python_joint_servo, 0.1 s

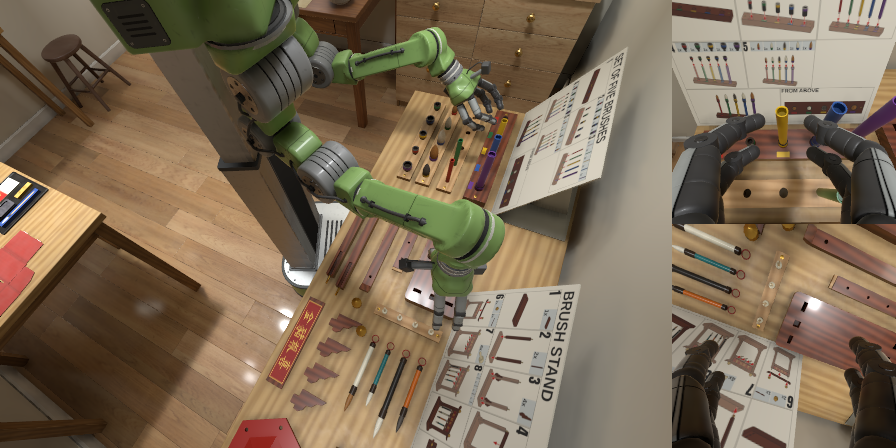R joints 39 -25 92 47 115 153 -14, 382 -446 178, 0 0 -100, 0 100 0, 126, tips 18 -74 147, 18 74 147, -18 74 147, -18 -74 147. L joints -14 -36 60 87 28 -73 98, 546 47 155, 70 -30 -65, -42 -91 -3, 38, tips 18 27 146, 18 -27 147, -18 -33 146, -18 33 147. Torso joints 725. Base. Camera 279 -664 866, -16 47 -87, 99 7 -15
right.servo_j([0.688, -0.435, 1.612, 0.828, 2.011, 2.679, -0.248])
right.gripper.move(0.126)
right.move_thumb(0.018, -0.074, 0.147)
right.move_index(0.018, 0.074, 0.147)
right.move_middle(-0.018, 0.074, 0.147)
right.move_ring(-0.018, -0.074, 0.147)
left.servo_j([-0.248, -0.631, 1.047, 1.521, 0.495, -1.275, 1.717])
left.gripper.move(0.038)
left.move_thumb(0.018, 0.027, 0.146)
left.move_index(0.018, -0.027, 0.147)
left.move_middle(-0.018, -0.033, 0.146)
left.move_ring(-0.018, 0.033, 0.147)
torso.move(0.725)
base.move(0.000, 0.000, 0.000)

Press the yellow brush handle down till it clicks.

right.servo_j([0.687, -0.432, 1.610, 0.827, 2.011, 2.678, -0.246])
left.servo_j([-0.236, -0.630, 1.096, 1.528, 0.544, -1.429, 1.554])
left.move_index(0.018, -0.028, 0.147)
left.move_middle(-0.018, -0.028, 0.146)
left.move_ring(-0.018, 0.028, 0.147)
